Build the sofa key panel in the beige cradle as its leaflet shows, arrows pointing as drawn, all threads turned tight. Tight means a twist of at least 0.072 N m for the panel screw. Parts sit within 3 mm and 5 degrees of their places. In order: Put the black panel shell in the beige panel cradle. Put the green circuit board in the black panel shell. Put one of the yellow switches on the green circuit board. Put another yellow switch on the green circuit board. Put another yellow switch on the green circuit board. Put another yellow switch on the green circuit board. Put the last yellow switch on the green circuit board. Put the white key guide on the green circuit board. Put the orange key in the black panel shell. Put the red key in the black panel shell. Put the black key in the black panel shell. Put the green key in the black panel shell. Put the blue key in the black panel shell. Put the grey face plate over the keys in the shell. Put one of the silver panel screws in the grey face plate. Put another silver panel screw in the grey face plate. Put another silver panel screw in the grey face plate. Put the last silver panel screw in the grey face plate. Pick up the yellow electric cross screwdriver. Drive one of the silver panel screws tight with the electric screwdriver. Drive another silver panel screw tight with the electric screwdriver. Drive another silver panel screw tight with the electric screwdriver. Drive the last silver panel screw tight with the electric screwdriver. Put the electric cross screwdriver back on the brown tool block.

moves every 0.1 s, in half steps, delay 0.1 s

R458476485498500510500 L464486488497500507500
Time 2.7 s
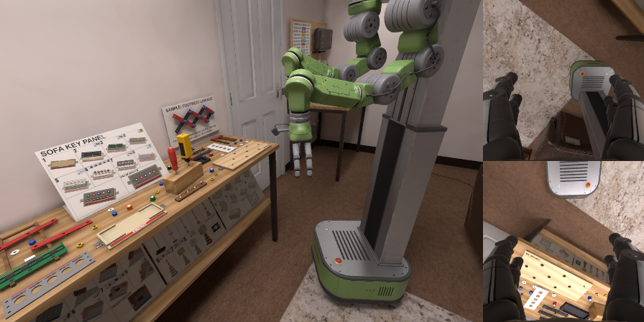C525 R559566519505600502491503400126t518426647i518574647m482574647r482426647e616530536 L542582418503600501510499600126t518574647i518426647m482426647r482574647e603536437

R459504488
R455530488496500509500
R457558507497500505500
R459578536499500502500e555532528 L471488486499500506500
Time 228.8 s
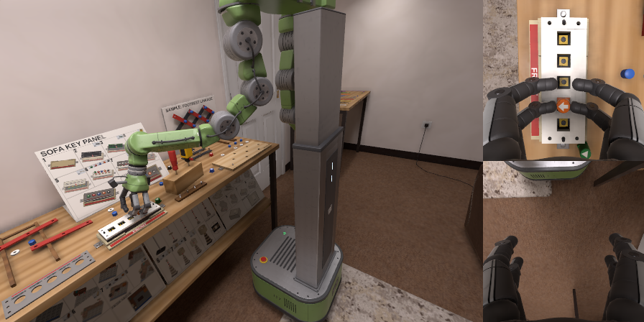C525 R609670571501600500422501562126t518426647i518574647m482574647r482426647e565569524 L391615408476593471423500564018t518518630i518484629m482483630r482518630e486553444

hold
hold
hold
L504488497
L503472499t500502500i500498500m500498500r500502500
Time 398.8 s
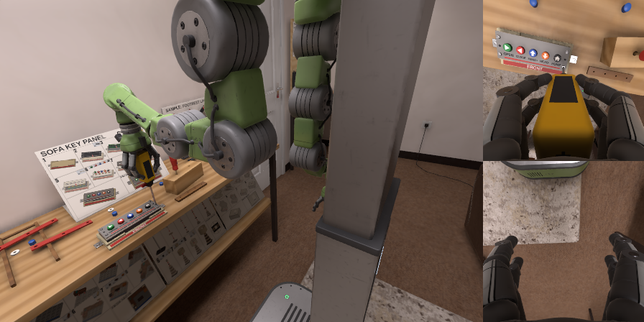C525 R592678464500600500423500563126t518426647i518574647m482574647r482426647e547577416 L406580420500600500547500588032t518524646i518476646m482475645r482526645e463536371

Li503535484m503537483r503462483
Li503535484m503537483r503462483
Li503535484m503537483r503462483
L502516496i503535484m503537483r503462483
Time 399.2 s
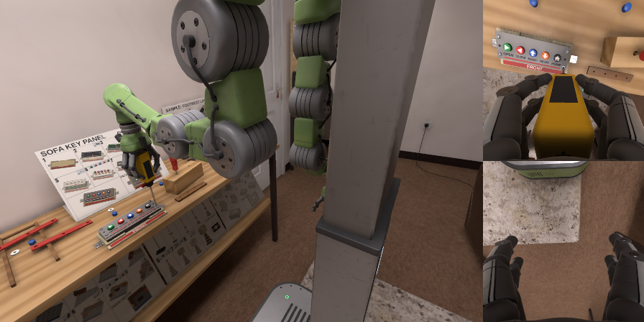C525 R592678464500600500423500563126t518426647i518574647m482574647r482426647e547577416 L406581420500600500547500588032t518524646i518476646m482475645r482526645e463536371

Li503535484m503537483r503462483
Li503535484m503537483r503462483
Li503535484m503537483r503462483
Li503535484m503537483r503462483
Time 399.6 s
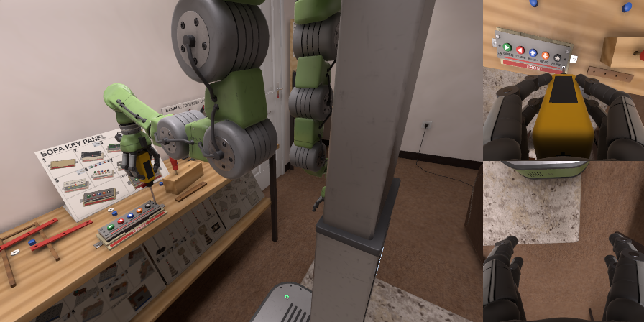C525 R592678464500600500423500563126t518426647i518574647m482574647r482426647e547577416 L406581420500600500547500588032t518524646i518476646m482475645r482526645e463537370

L503516499i503535484m503537483r503462483
Li503535484m503537483r503462483
Li503535484m503537483r503462483
Li503535484m503537483r503462483
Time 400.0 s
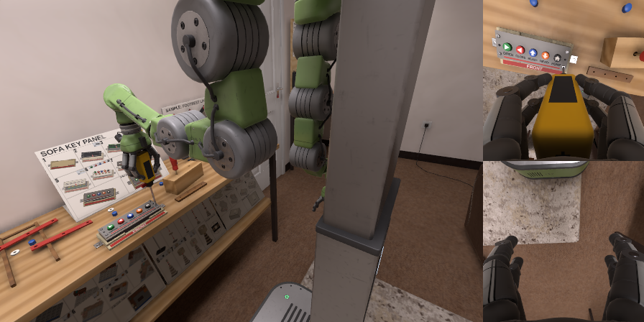C525 R592678464500600500423500563126t518426647i518574647m482574647r482426647e547577416 L406581420500600500547500588032t518524646i518476646m482475645r482526645e463537371

Li503535484m503537483r503463483
Li503536484m503537483r503463483
L502516496i503536484m503537483r503462483
Lt499476490i503536484m503536484r503462483
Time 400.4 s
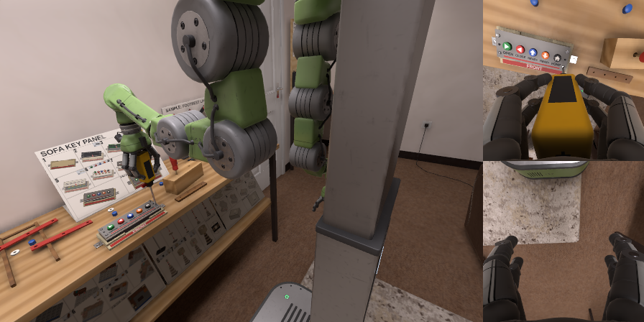C525 R592678464500600500423500563126t518426647i518574647m482574647r482426647e547577416 L406581420500600500545500589032t519523646i518476646m482475645r482526645e463537371

Li503536484m503537483r503462483
L502514496500498500500i503536484m503537483r503462483
L501512498500492500500i503536484m503537483r503462483
L501510498499490497500i503535484m503536484r503463483
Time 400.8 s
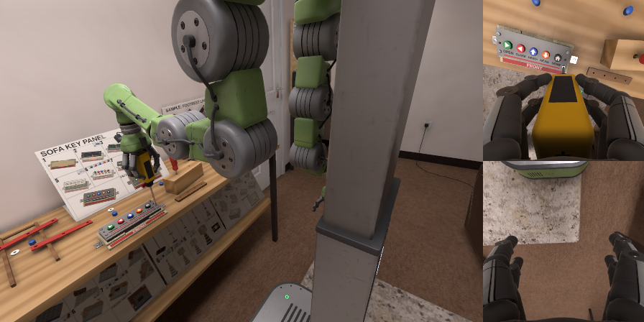C525 R592678464500600500423500563126t518426647i518574647m482574647r482426647e547577416 L406581420500600500543500590032t519524646i518476646m482475645r482526645e463537371

L501506498499490497500i503535484m503537484r503462483
L501502498500492500500i503535484m503537484r503462483
L501498498i503535484m503537483r503462483
L501492498i503535484m503538483r503462483
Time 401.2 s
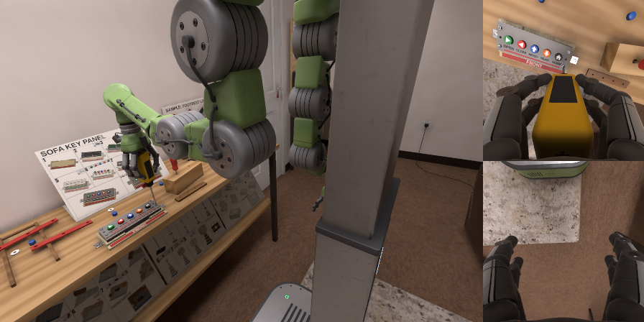C525 R592677464501600500423500563126t518426647i518574647m482574647r482426647e547577416 L406580420501600500537500593032t519524646i518476646m482474646r482526645e463537371

L501486498i503535484m503538483r503462483
L503486499i503535484m503538482r503462482
L496490503500502500500i503535484m503538482r503462482
L476494518501510498500i503535484m503538482r503462482
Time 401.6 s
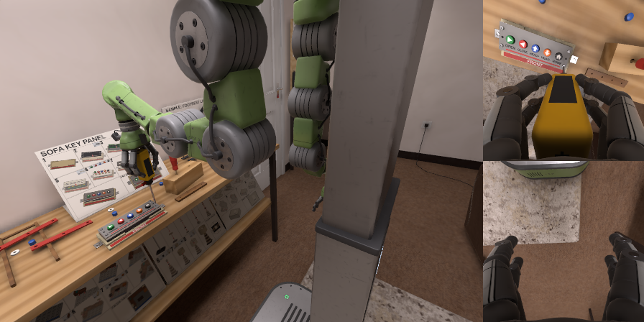C525 R592677464500600500423500563126t518426647i518574647m482574647r482426647e547577416 L406578420501600500537500593032t519524646i518476646m482474646r482526645e463535371

L460498530501518498500i503535484m503538482r503462482
L459500532501518498500i503535484m503538482r503462482
L468500525500512500500i503535484m503538482r503462482
Li503535484m503538482r503462482
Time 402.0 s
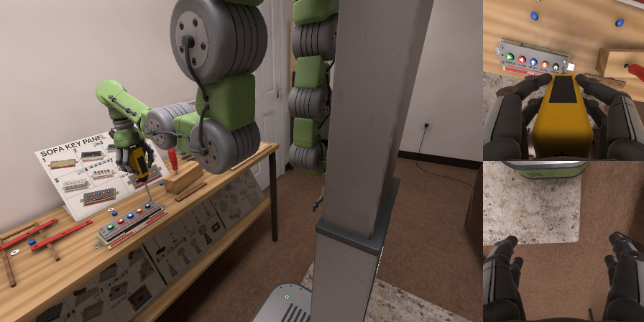C525 R592677464501600500423500563126t518426647i518574647m482574647r482426647e547577416 L398578426502600499547499588032t519524646i518476646m482474646r482526645e455532377

L499498502502502501500i503535484m503538482r503462482
Li503535484m503538482r503462482
Li503535484m503538482r503462482
Li503535484m503538482r503462482
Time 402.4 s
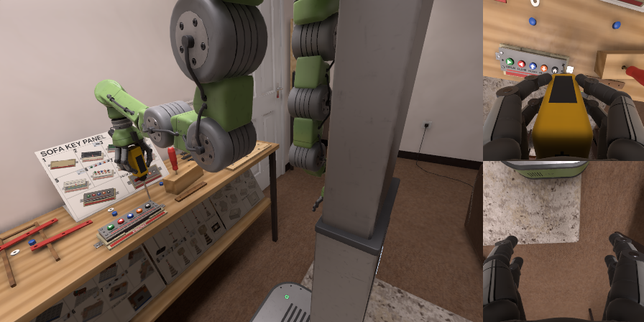C525 R592677464500600500423500563126t518426647i518574647m482574647r482426647e547577416 L398578426502600500548499588032t519524646i518476646m482474646r482526645e454532377

L500502500499500502500i503535484m503538482r503462482
L500504500i503535484m503538482r503462482
L503506499499500502500i503535484m503538482r503462482
L504508497i503535484m503538482r503462482
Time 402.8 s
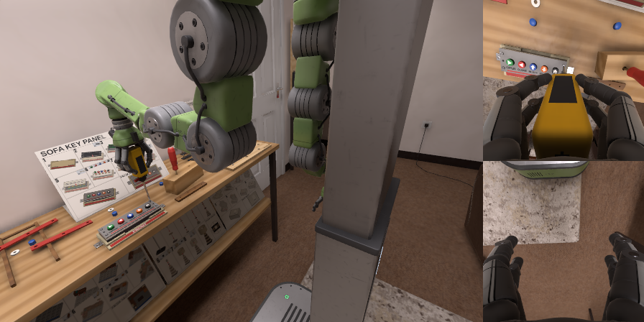C525 R592677464501600500423500563126t518426647i518574647m482574647r482426647e547577416 L398578427501600499548500588032t519524646i518476646m482474646r482526645e455532378

L502508496i503535484m503538482r503462482
L501506498i503535484m503538482r503462482
Li503535484m503538482r503462482
L501504498i503535484m503538482r503462482
L501504498i503535484m503538482r503462482
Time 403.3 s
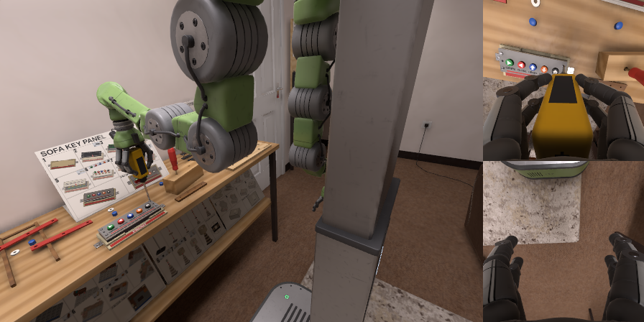C525 R592678464500600500423500563126t518426647i518574647m482574647r482426647e547577416 L398579426501600499548500588032t519524646i518476646m482474646r482526645e455533377

Li503535484m503538482r503462482
L501506498i503535484m503538482r503462482
L501510498i503535484m503538482r503462482
L501512498i503535484m503538482r503462482
L501514498i503535484m503538482r503462482
L501516498i503535484m503538482r503462482
Li503535484m503538482r503462482
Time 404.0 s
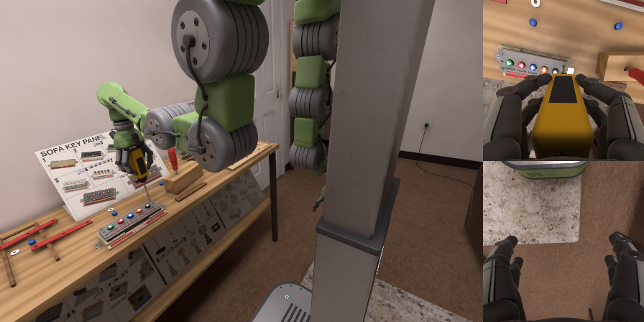C525 R592678464500600500423500563126t518426647i518574647m482574647r482426647e547577416 L398579427500600500548500588032t519524646i518476646m482474646r482526645e455533378

Li503535484m503537483r503462483
L502518496i503535484m503537483r503462483
Li503535484m503537483r503462483
Li503535484m503537483r503462483
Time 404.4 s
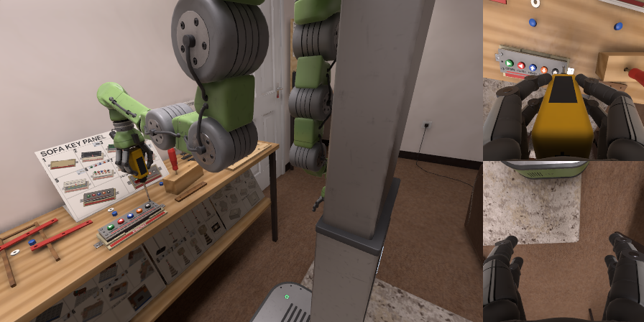C525 R592678464500600500423500563126t518426647i518574647m482574647r482426647e547577416 L398580427500600500548500588032t519524646i518476646m482474646r482526645e455533378

Li503535484m503537483r503462483
Li503535484m503538482r503462482
Li503535483m503538482r503462482
Li503535484m503537483r503462483
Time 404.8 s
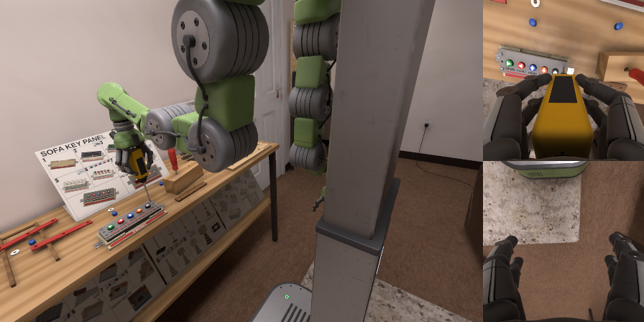C525 R592678464500600500423500563126t518426647i518574647m482574647r482426647e547577416 L398580427501600500548500588032t519524646i518476646m482474646r482526645e455533378

Li503535484m503537483r503462483
L501518498i503535484m503537483r503462483
Li503535484m503538482r503462482
Li503535484m503537482r503462482
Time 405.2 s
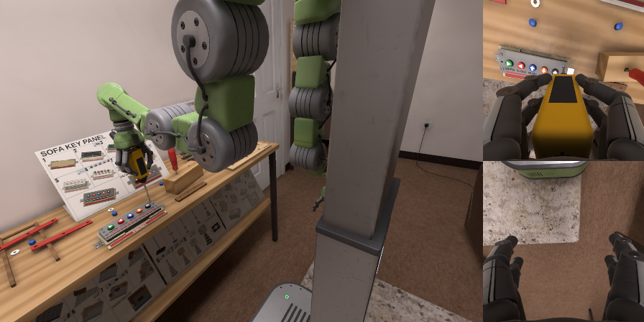C525 R592678464500600500423500563126t518426647i518574647m482574647r482426647e547577416 L398580427501600500548500588031t519524646i518476646m482475645r482526645e455533378

Li503535484m503537483r503462483
Li503535484m503537483r503462483
Li503535484m503537483r503462483
L502518496i503535484m503537483r503462483
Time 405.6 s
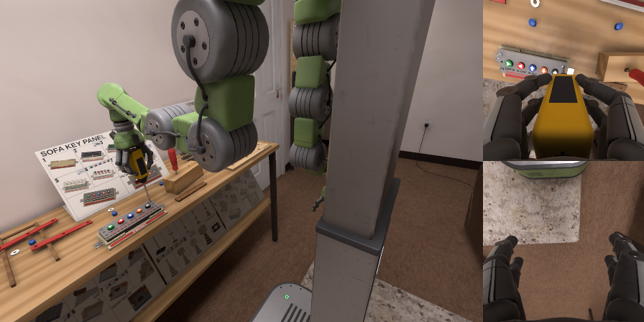C525 R592678464500600500423500563126t518426647i518574647m482574647r482426647e547577416 L398580427501600500548500588031t519524646i518476646m482475645r482526645e455533378

Li503535484m503537483r503462483
Li503535484m503537483r503462483
Li503535484m503537483r503462483
Li503535484m503537483r503462483
